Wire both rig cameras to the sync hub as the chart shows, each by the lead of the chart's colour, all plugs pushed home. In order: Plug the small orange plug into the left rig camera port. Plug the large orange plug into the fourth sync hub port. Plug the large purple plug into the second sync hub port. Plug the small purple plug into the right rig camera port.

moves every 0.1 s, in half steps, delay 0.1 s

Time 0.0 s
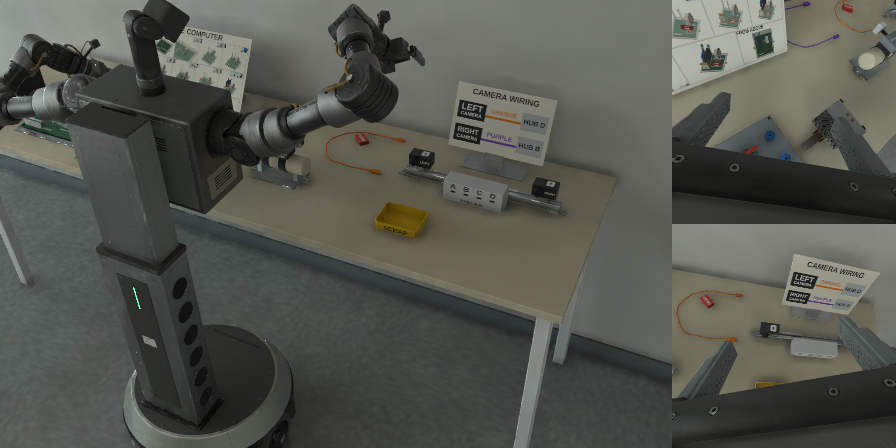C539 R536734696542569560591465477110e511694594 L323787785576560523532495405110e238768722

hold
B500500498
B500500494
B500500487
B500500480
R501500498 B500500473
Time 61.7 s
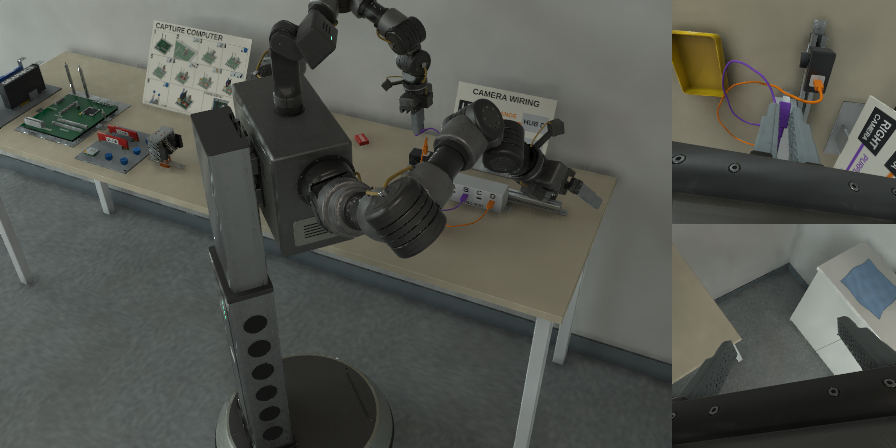C539 R608725539571569517553465423110e522685479 L555793711513599490556501583012e499701750

L609504461485496476500
L607504459487496475500
L607504459487496475500e541528481
L607504459486496474500e540528478
L607506459485496476500
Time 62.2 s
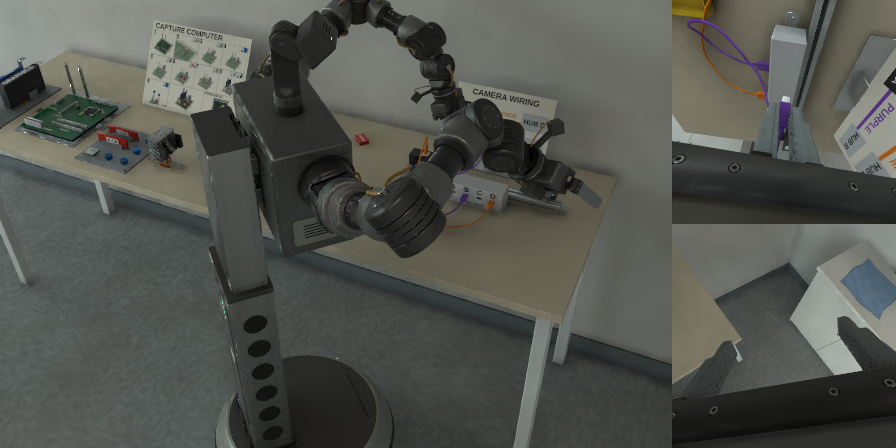C539 R608725539571569517553465423110e523685479 L582794700532592479553500585012e510708746

L605510458485496476500
L604512460486496474500
L603516462486494474500
L602520463487494475500
L602522463487496475500e541554467
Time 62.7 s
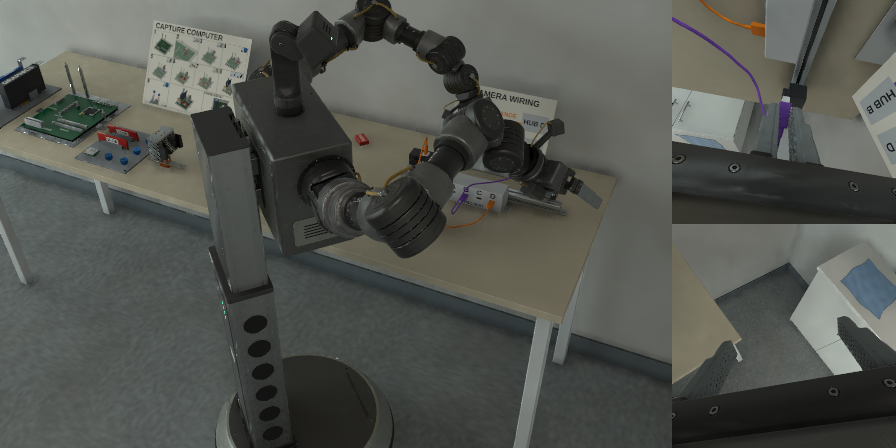C539 R608725539571569517553465423110e522685479 L608797690550581470550501587012e520720739

L600524462487496475500
L599528464487496475500
L597534467487494475500
L594536472487494475500
L577544483489496476500
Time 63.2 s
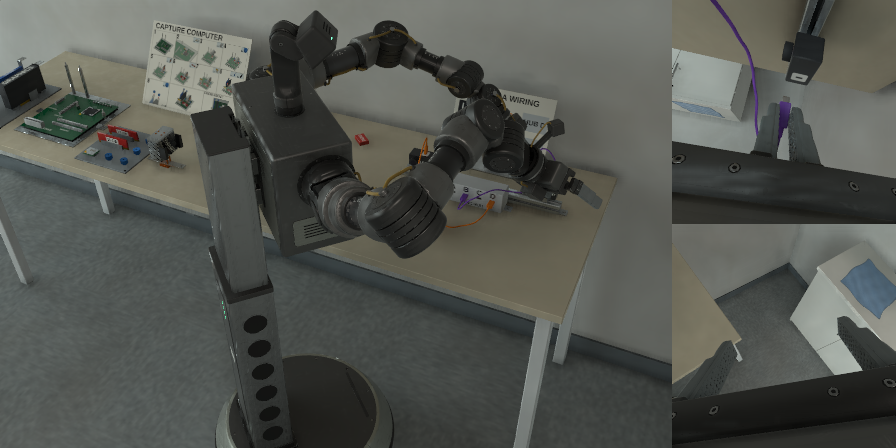C539 R608725539571569517553465423110e523685479 L632803681566566464547501588011e530737728

L558546495491496480500
L533540504494496484500
L515528507
L503516507499498494500
hold
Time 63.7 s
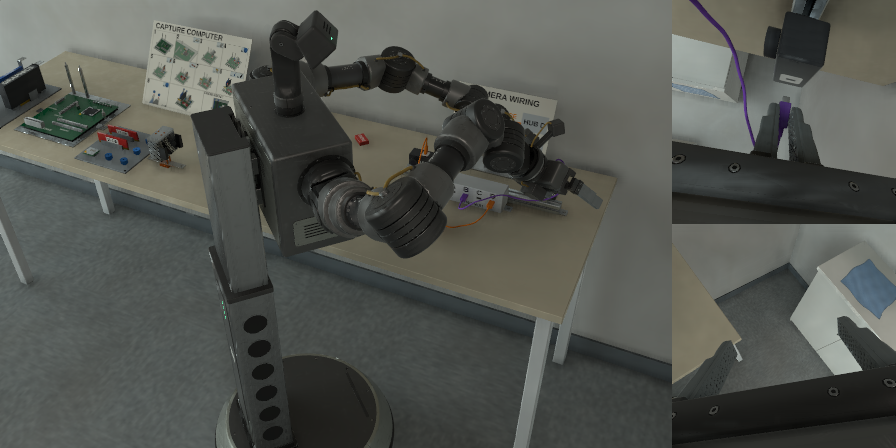C539 R608725539571569517553465423110e523685479 L640811681574556462546500589011e532749723

hold
hold
L500502500
L499508502
L498514499
L498518499
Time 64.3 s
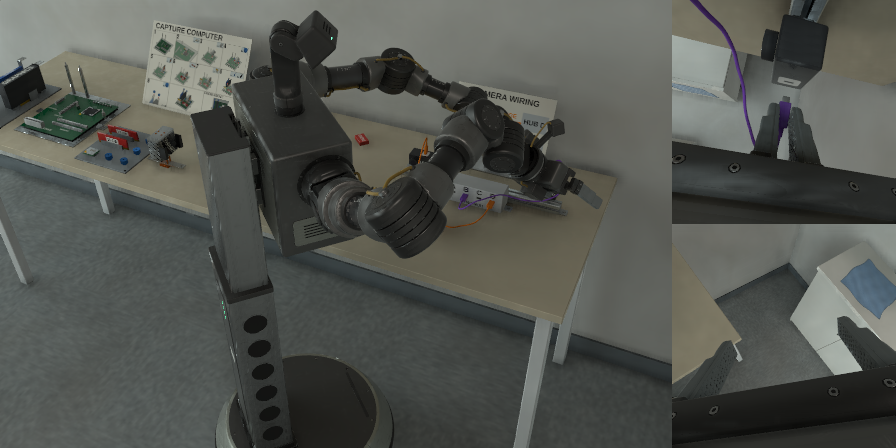C539 R608725539571569517553465423110e523685479 L640812681574556462545500589011e532750722

L499520497
L498522499
L498522499
L499522502
L500524500
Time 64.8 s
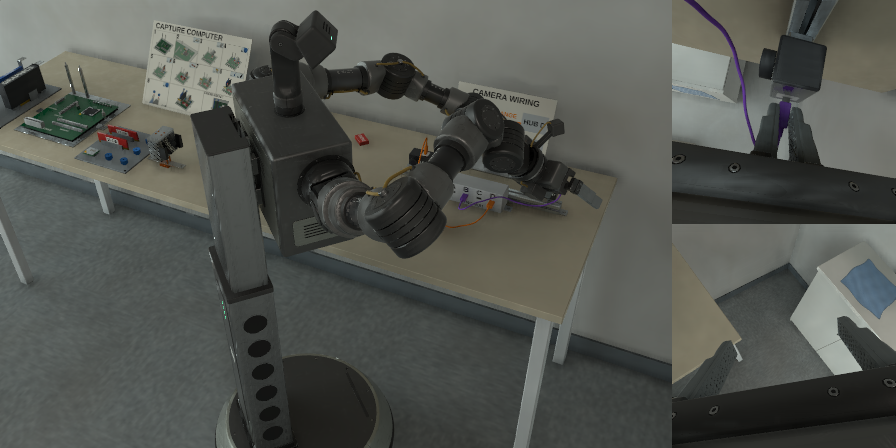C539 R608725539571568517553465423110e523685479 L640816681574555462545500589011e532754721

hold
L500522500
L500522500
L500524500
hold
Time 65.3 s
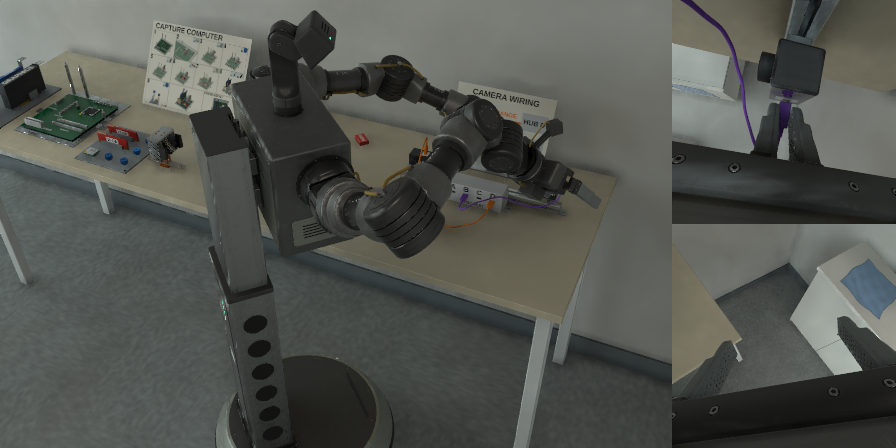C539 R608725539571568517553465423110e523685479 L640817681575554462545500589011e532755721

L500522500
hold
L500522500
L500524500
hold
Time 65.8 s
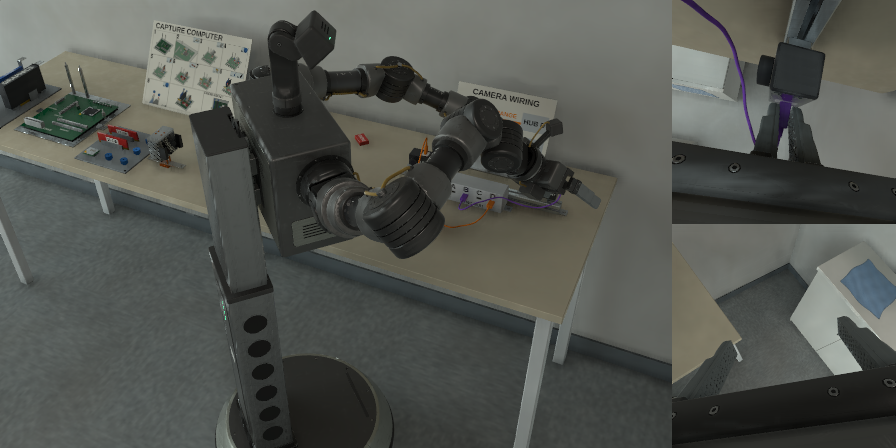C539 R608724539571568517553465423110e523685479 L640817681575554462545500589011e532755721

L500526500
hold
hold
L502504501501500503500
L500504500501500506500
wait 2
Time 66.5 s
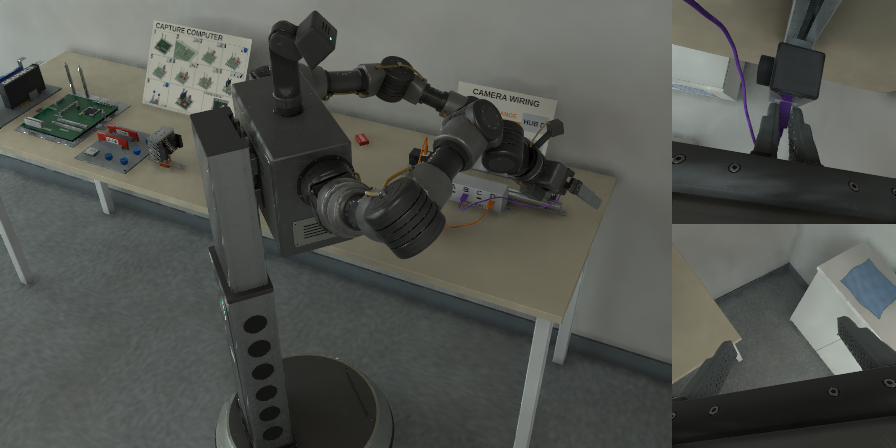C539 R609725539571569517553465423110e522685479 L640817681574555462545500589011e532754721

L500504500501500503500
hold
hold
hold
L500500500
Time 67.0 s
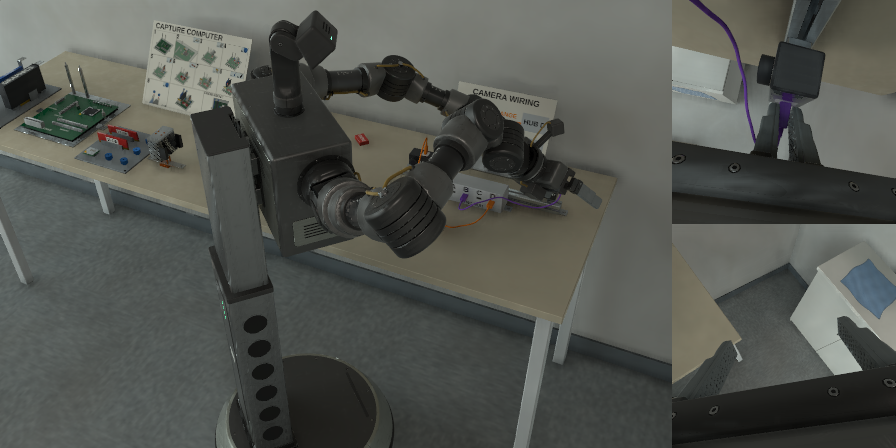C539 R608725539571569517553465423110e523685479 L640817681574556462545500589011e532754721

L500496500
hold
hold
hold
L500496500499500497514
hold
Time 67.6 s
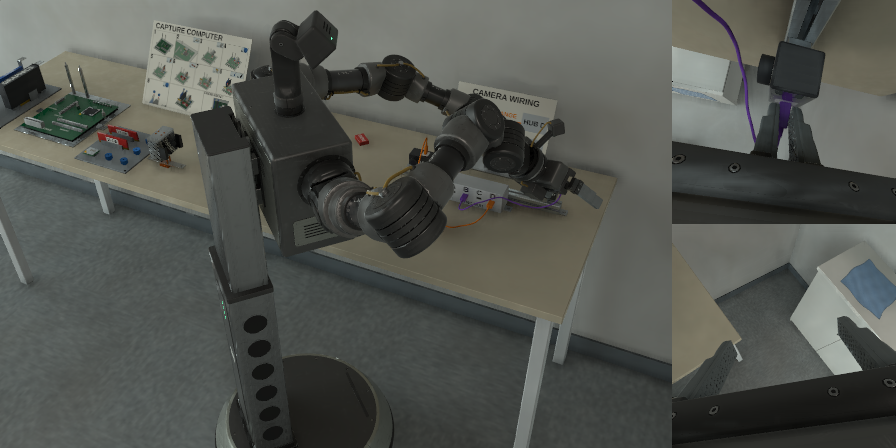C539 R609725539571569517553465423110e523685479 L640817681573556462546500589011e532754721

hold
hold
hold
hold
L491494503
L478484508
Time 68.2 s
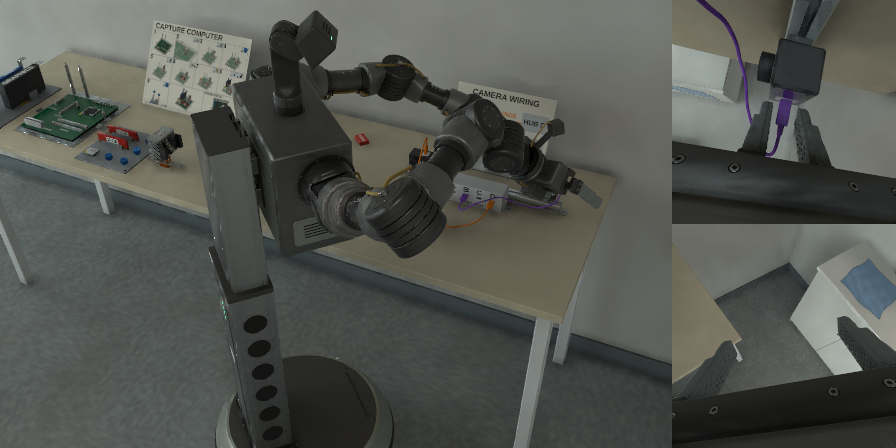C539 R609725539571569517553465423110e523685479 L640817681574556462546500589025e532753722

L462466511
L447448509
L435426489e467438562
L436412466
L447414449
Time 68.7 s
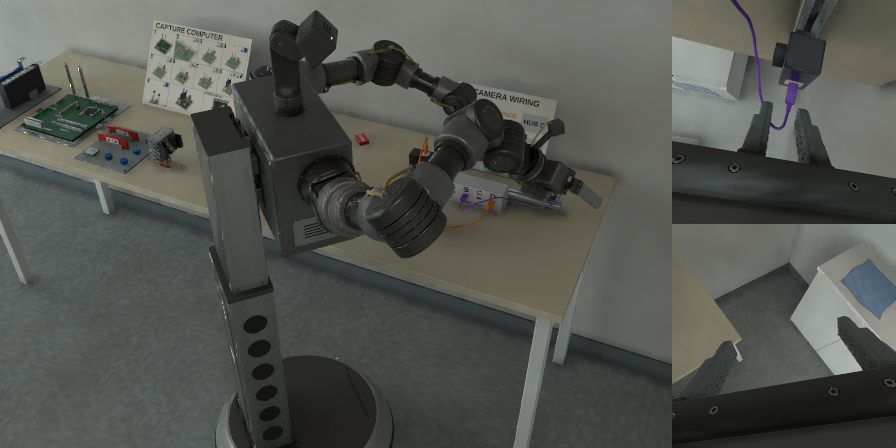C539 R608725539571569517553465423110e523685479 L629805681574555462545500589025e524742736

L463430447501502503500
L478450457
L487470472
L494488487
L498494496
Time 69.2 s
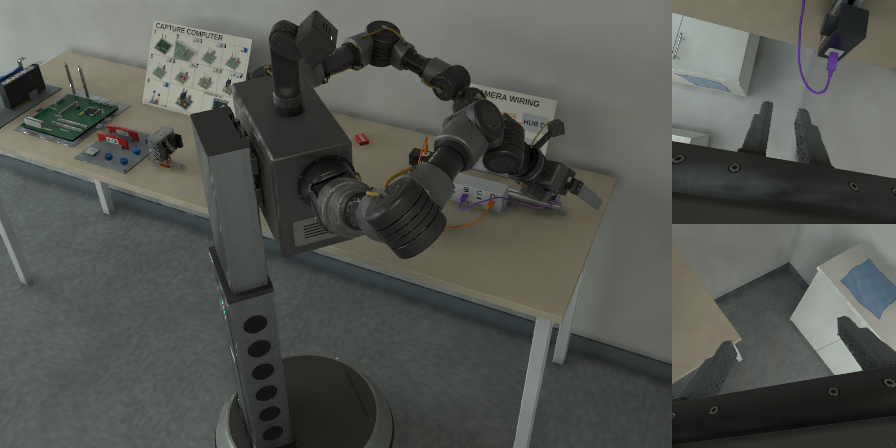C539 R609725539571569517553465423110e523685479 L621791671573556462546500589025e524735737

hold
hold
hold
hold
hold
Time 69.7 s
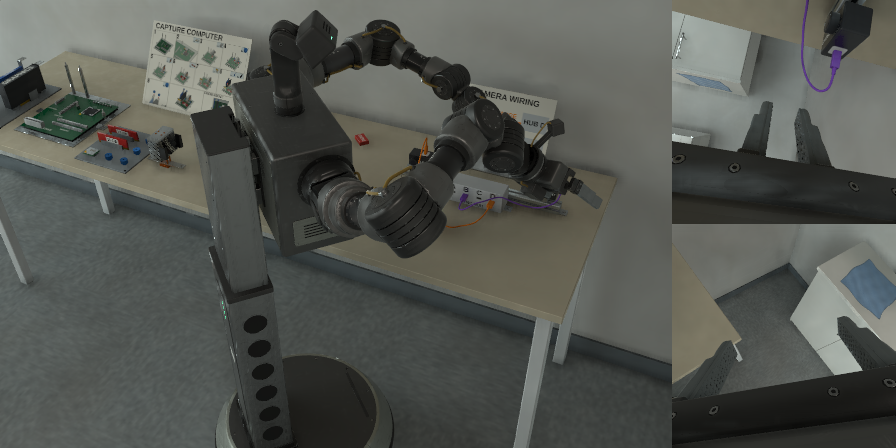C539 R608725539571569517553465423110e523685479 L621791671573556462546500589025e524734737

hold
hold
hold
hold
hold
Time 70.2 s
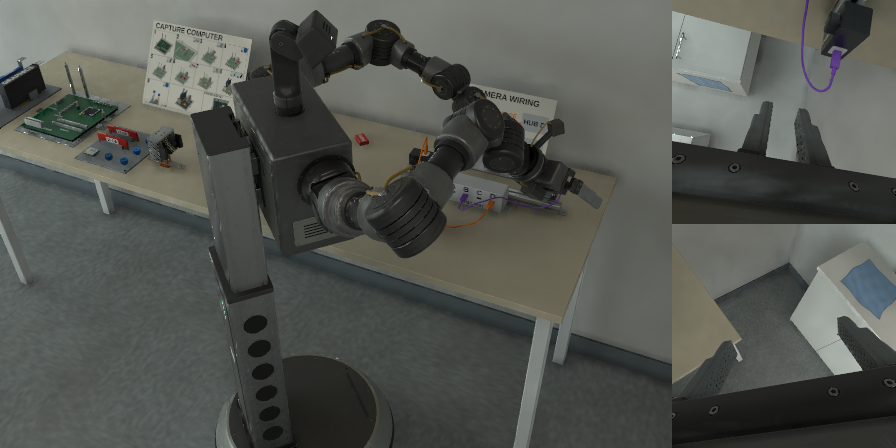C539 R608725539571569517553465423110e523685479 L621791671573556462546500589025e524734737

done
